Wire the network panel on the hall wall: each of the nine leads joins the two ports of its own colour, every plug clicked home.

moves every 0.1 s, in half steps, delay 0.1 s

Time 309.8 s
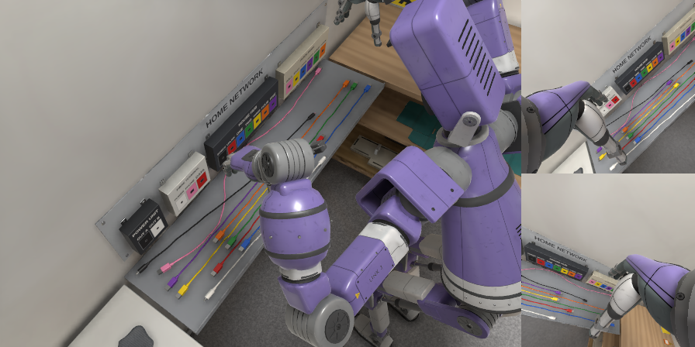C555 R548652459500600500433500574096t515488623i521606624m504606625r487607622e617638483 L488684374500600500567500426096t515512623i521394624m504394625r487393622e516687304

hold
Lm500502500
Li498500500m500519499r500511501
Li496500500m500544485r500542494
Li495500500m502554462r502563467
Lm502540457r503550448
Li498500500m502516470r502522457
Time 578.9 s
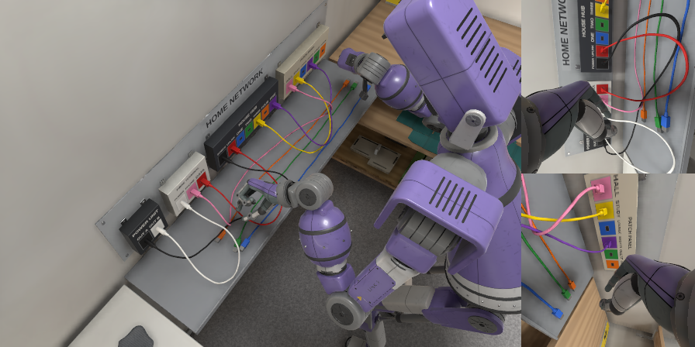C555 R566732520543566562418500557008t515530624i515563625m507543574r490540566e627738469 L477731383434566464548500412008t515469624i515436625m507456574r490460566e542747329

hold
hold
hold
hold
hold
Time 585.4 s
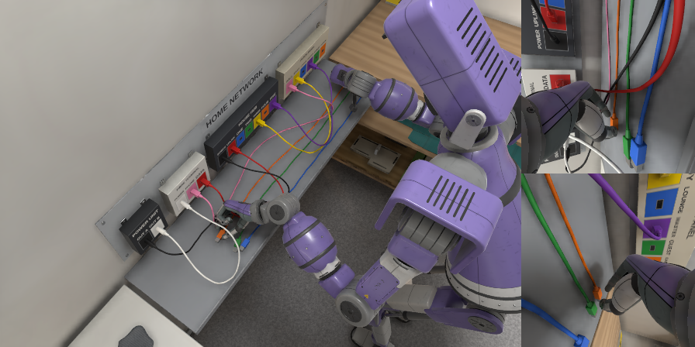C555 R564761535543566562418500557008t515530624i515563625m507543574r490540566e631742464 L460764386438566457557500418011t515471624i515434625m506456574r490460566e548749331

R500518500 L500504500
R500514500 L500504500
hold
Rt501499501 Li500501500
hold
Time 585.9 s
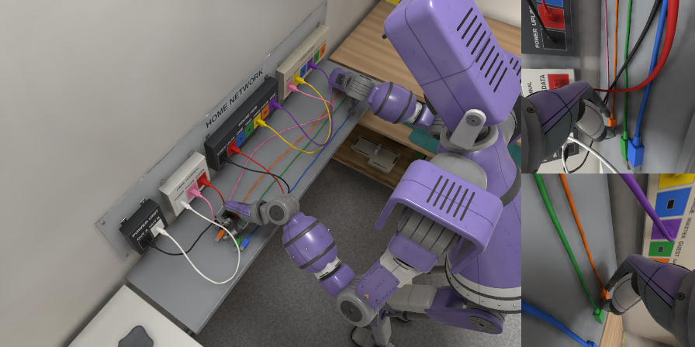C555 R564765534543566562418500557007t515531624i515563625m507543574r490540566e631742463 L460764386438566457557500418011t515471624i515435625m506456574r490460566e548749332

hold
hold
Rt500504500i500497500 Lt500497500i500503500
Rt500506500i501495500 Lt500495500i500505500
Rt500506500i501495500 Lt500495500
Ri500496500 Lt500495500i501505500
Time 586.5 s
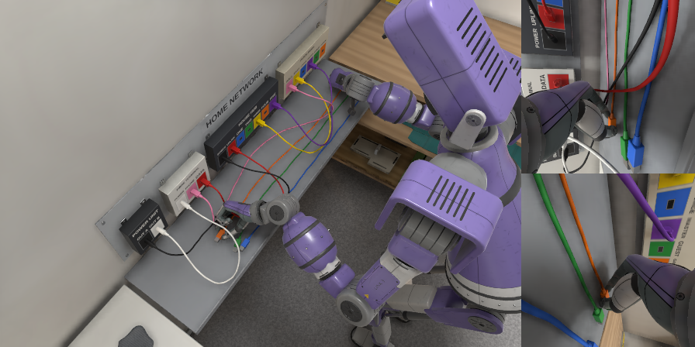C555 R564765534543566562418500557004t515533625i516561626m507543574r490540566e631742463 L460764386438566457557500418007t515469624i515438625m506456574r490460566e548749332

Rt500507498i500493498m500500499 Lt500496499i501504499
Rt501513495i502487495m500500497r500500497 Lt501489497i502511497m500500498r500500498
Rt502518493i503483493 Lt502482494i503518494m500500497r500500497
Rm500500497r500500497 Lt502481493i503518493m500500497r500500497
Rt502519493i503483493m500500497r500500497 L502498499t502482494m500500497r500500497
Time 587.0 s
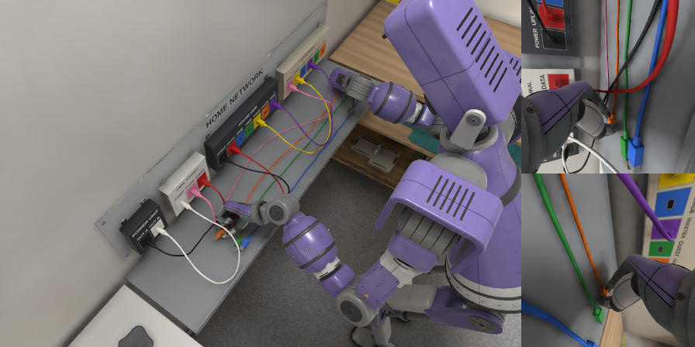C555 R564765534543566562418500557001t515535624i516558625m507543572r490540564e631742463 L460764386438566457557500418003t515466624i516441625m506456572r490460565e548749332

R503494500t502518494m500500497 L509488499m500500497r500500497
R504488502m500500497r500500497 L519476499m500500497r500500497
R507482503 L529462499m500500497r500500497
R508476501m500500497r500501497 L536452499
R512470499 L546440500m500500497r500499497
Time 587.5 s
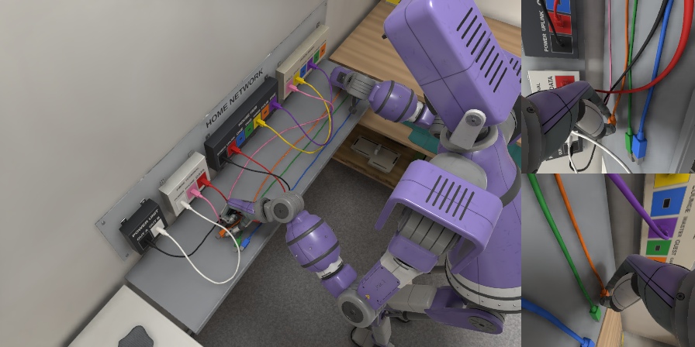C555 R565762535543566562418500557001t515535624i516558625m507544568r490540559e632742463 L463760386438566457556500417002t513466624i517443625m507456568r490460560e549749331

R514468500m500500497r500501498 L555430498
R516464501 L562424498m500500497
R514462502m500501498r500501499 L568424499r500499499
R514462502 L575448509500504500500
R516462501 L579476523500510500500m500499499r500499499
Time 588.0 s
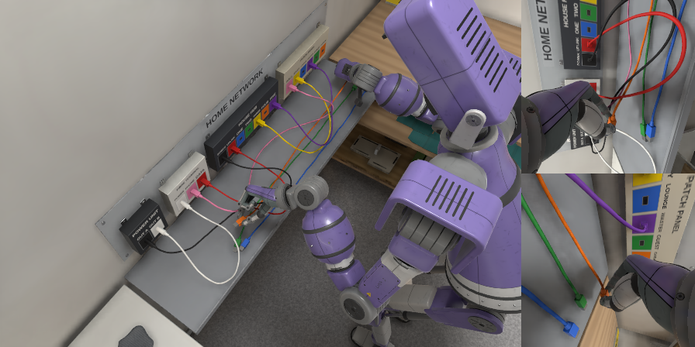C555 R568754535543566562418500557001t515535624i516558625m507544564r490542557e634740465 L478742386438566458556500417002t513466624i517443625m507456564r490459557e551750334

R514462500500494497500m500501499r500501499 L575508538498520501500
R514464500498488497500 L563526549498530501500
R513470501498480497500e539476521 L554524553499534498500
R513472501497474495500e548472523 L547512553499536498500
R510474500498470494500 L540504550500534500500
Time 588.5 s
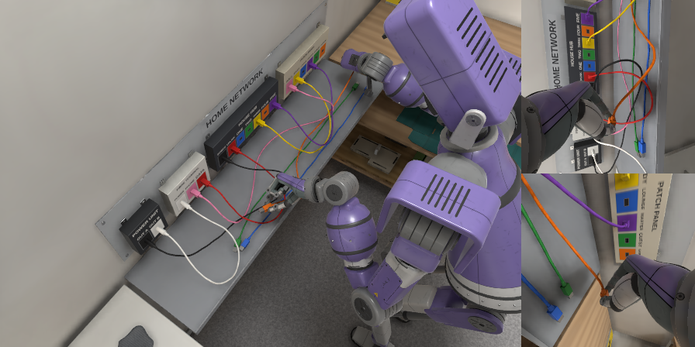C555 R572744535539566565413502550002t515535624i516558625m507546563r490543556e639737469 L496743396430565471539500408002t513466624i517443625m507455563r490458556e558751332

R509476499498470494500 L536500545502532499500
R506480498499472496500 L529496538502526499500
R504484499498476497500 L523496530500522500500
R503492500499486498500 L514498520
hold
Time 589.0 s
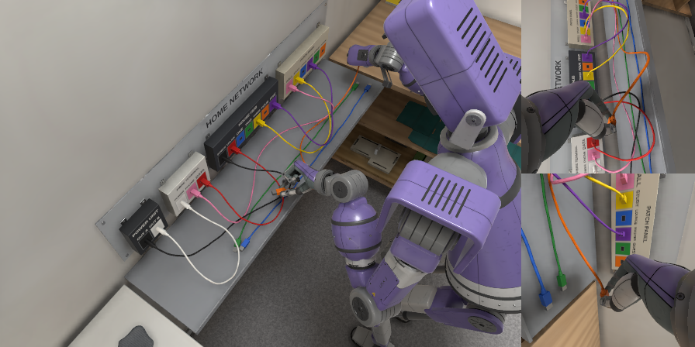C555 R573739535524565572404507526002t515535624i516558625m507546563r490543556e650729474 L505742408425565490513500401002t513466624i517443625m507455563r490458556e557751331

R500500500
hold
R500498500500498500500 L501500502500504500500
R502492499499486498500 L514498517500514500500
R502482499500472497500 L527496535500524500500
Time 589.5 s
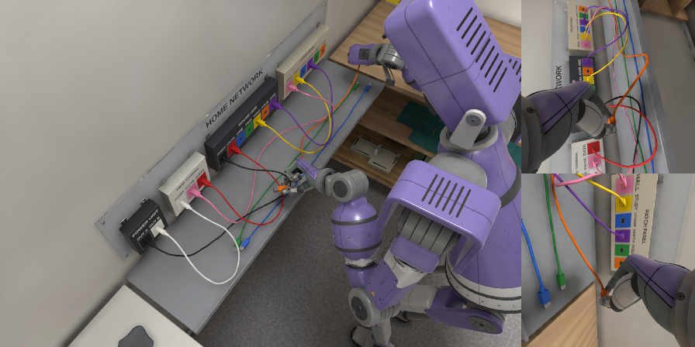C555 R573738535522565573403507522002t515535624i516558625m507546563r490543556e651729474 L505742410425565493509500400002t513466624i517443625m507455563r490458556e556751331

R500478500500466497500 L534496545500530500500
R496480501499462498500 L535496546500532500500
R490484500499460498500 L532496546500532500500
R484490499500460500500 L530496547502530499500
R483496500498462501500 L526494548502530499500
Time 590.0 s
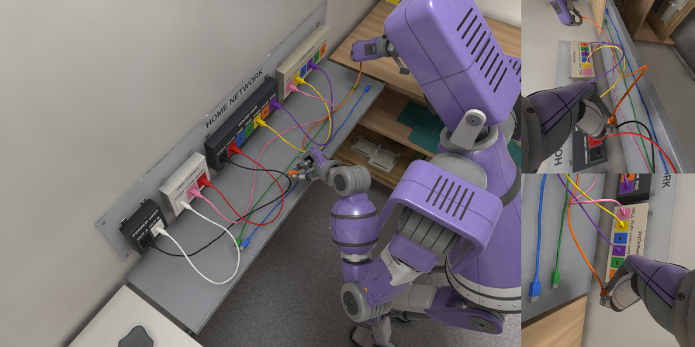C555 R571733535498565576401510490002t515535624i516558625m507546563r490543556e661719478 L514741422425565513482500402002t513466624i517443625m507455563r490458556e552750333

R484500501498462501500e516466513 L522492548500530500500
R485502503498460504500e514468512 L512490548500528500500
R483502504498460504500e506468515 L505490550502528499500
R485504506498460504500 L498490550500528500500
R484504509498460504500 L492490547500528500500
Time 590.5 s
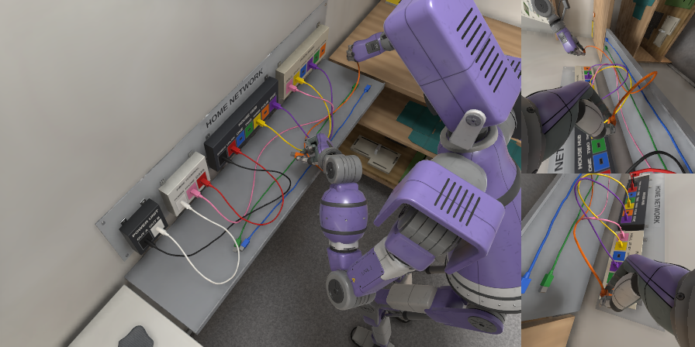C555 R565733535471565570411507456002t515535624i516558625m507546563r490543556e665709481 L518739436431565532458500409002t513466624i517443625m507455563r490458556e543748339

R485506510496460505500 L488488545499526498500
R485504510496462505500 L484488543499526498500
R485506510495462503500 L475488549500528500500
R479506512495462503500 L467488554502532499500
R474508516497468502500 L458492566502532499500
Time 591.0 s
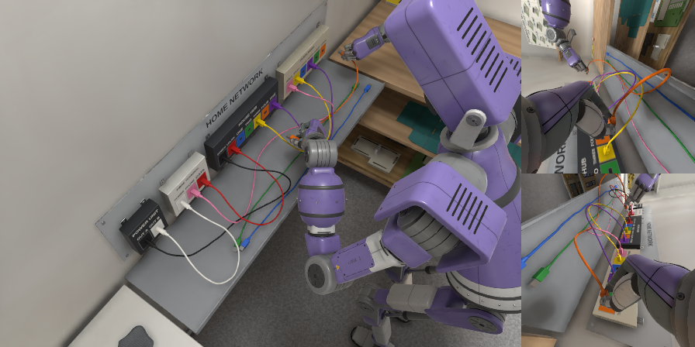C555 R561735538446566553431502427002t515535625i516558625m507546563r490543556e659708486 L514736449442566548436499423002t513466624i517443625m507455563r490458556e530742347

R471512518498478501500 L452498575500528500500
R474512518500488500500 L454506571500518500500e474470557
R477510516 L462510561502510499500
R484506511 L470512545
R487504506 L479512529
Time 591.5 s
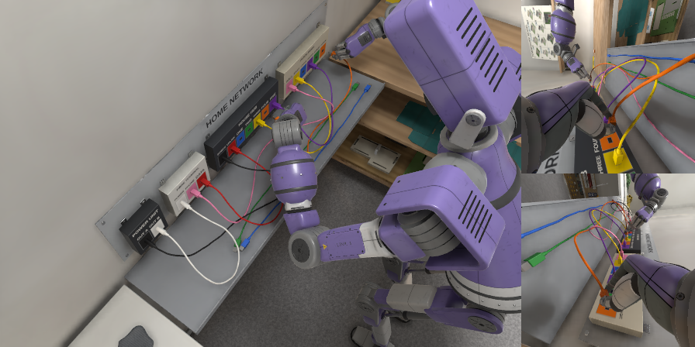C555 R554737542439566544442500418002t515535625i516558625m507546563r490543556e645712490 L503737467452566558423500436002t513466624i517443625m507455563r490458556e520733359

L490508517
R498502501
L500500500
R500500500
hold
R498500501 L498500501500498500500
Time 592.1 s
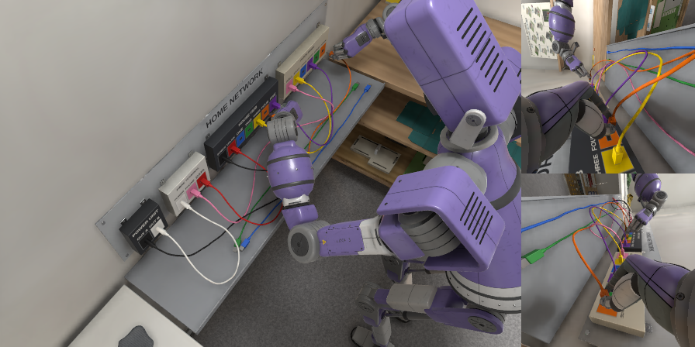C555 R552738542439566544442501418002t515535625i516558625m507546563r490543556e643712490 L501738470452566558423500436002t513466624i517443625m507455563r490458556e520732363

R495498503497500500500 L495498503503494498500
R489498505493500497500 L495496506507490495500
R487498506492500496500 L493496507507484493500
R487498506491500494500 L491498509509482491500e507506500
R489498508493500493500 L491498509509482491500e502504496
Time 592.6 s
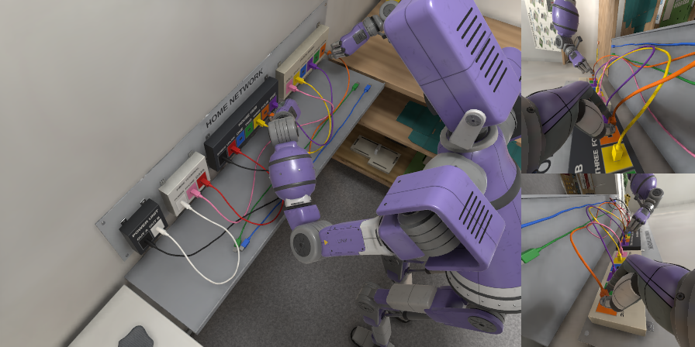C555 R550737543440569541442498418002t515535625i516558625m507546563r490543556e639711491 L500738471449565556430506429002t513466624i517443625m507455563r490458556e522733363

R489500508494500495500 L490500507507486493500e499502496
R490500507 L492500506505492497500
R490500507 L492500506
R492498506 L492500506
R492500506 L492500506
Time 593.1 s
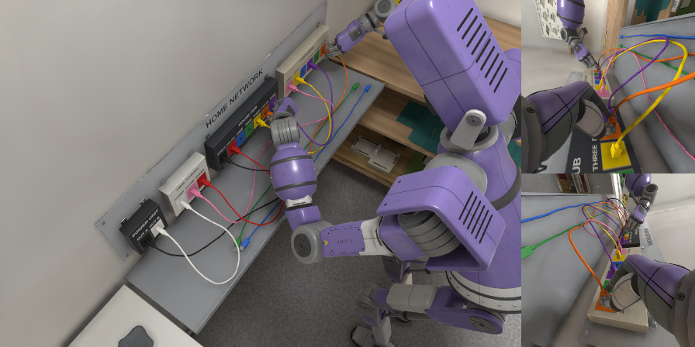C555 R548737545442572538442497418002t516535625i516558625m507546563r490543556e633710493 L498737473447565555436512424002t513466624i517443625m507455563r490458556e522734363

hold
L492502503
hold
hold
hold
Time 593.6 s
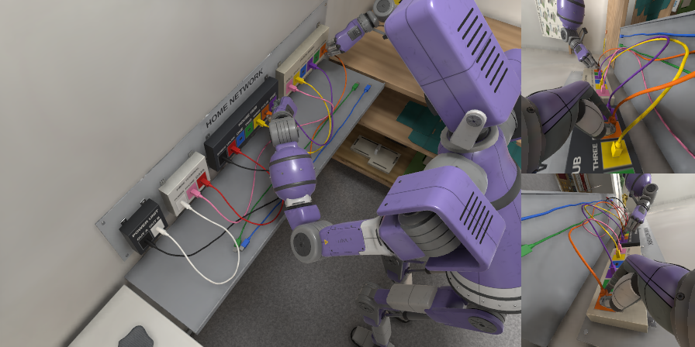C555 R547737545442572538442497418002t516535625i516558625m507546563r490543556e632710493 L497737473447565555436512424002t513466624i517443625m507455563r490458556e522733363

hold
L491502504
Rt502530486i505473487m500499501r500500501 L485502506t506470487i504526488m500500501r500500501
Rt505544475i509460475 L481502508t508456475i508538475
R498502504t506546471i509458471 L480502509t508454472i509541472
R493502507i510457471m500500499 L476504512i509542471r500499500
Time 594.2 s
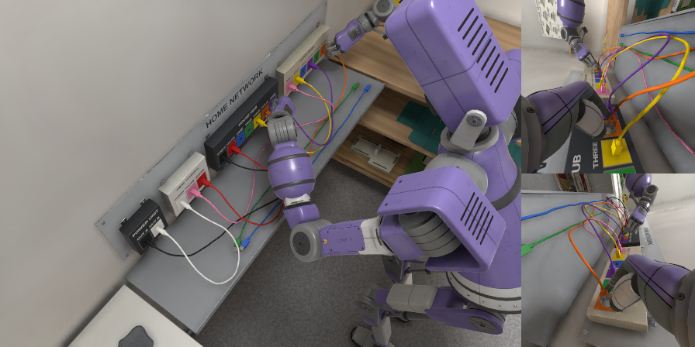C555 R547737545442572538442497419001t516536624i516558625m507545564r490543556e632710493 L496737473447565555436512424001t515465624i517443625m507455564r490458557e521733364

R488504511i510457470 L473504514t507456473m500500499
R485504513t506542473i510455469r500500499 L473504514i510544470r500499499
R483504514t505540475i511453468 L476504514e485484506
R480504517 L474506516
R475506520t503539476
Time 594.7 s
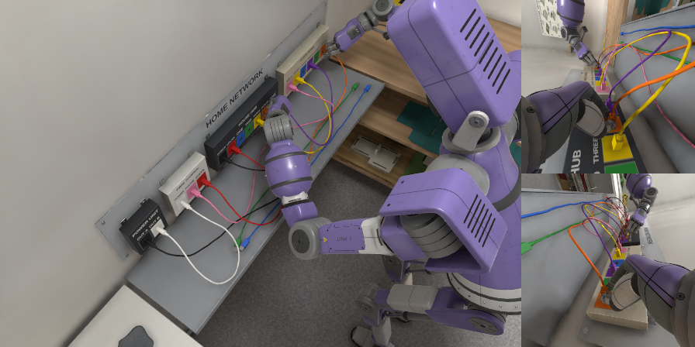C555 R547737546442572538443497418000t518540623i516562625m507545563r490543556e629709493 L494737474448565555436512424000t517461623i516440625m507455563r490456556e519731365

R473506521t503540474i510453470 L479506515
R472508522
R475508517 L486504512
L494504509
hold
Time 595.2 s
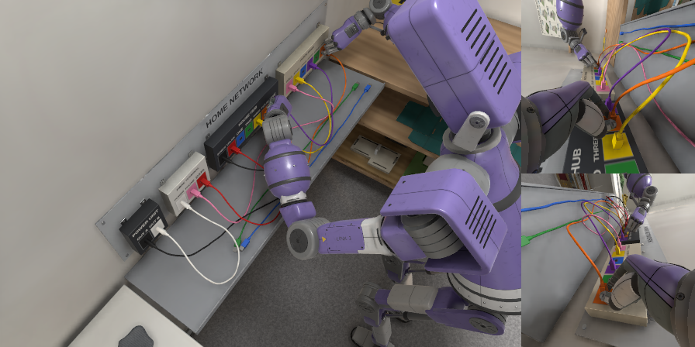C555 R545737548442573537443497418000t521542622i516563625m507545563r490543556e625708494 L493737474447565555436512424000t518460622i516439625m507455563r490456556e519730364

hold
R482508510
R486506505
R488506504
hold
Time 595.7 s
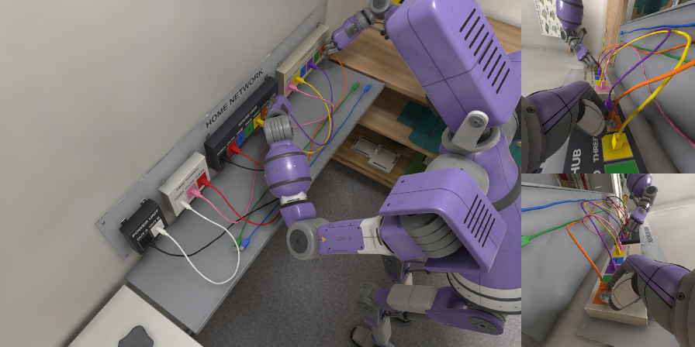C555 R545737548442572538443497418000t521542622i516563625m507545563r490543556e626708494 L494737474447565555436512424000t518460622i516439625m507455563r490456556e519731364

hold
R492502503t501531483i507461481 L495502503t503469483i507537480
R498500501500500500500t500511496i502485496 L497500500t501489496i502514496
R500500500t500499500i500501500 L499500498t500501500i500499500
R500500500 L497500500498500501500t500501500i500499500
